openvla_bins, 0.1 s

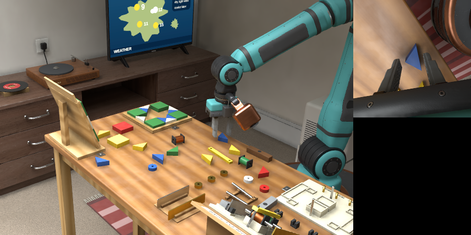R 155 52 1505, -3 91 42, 96 -10 27, 41. Base. Camera 702, 3 -91 -42

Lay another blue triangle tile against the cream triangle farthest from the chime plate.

128 128 128 128 128 128 94 128 128 128
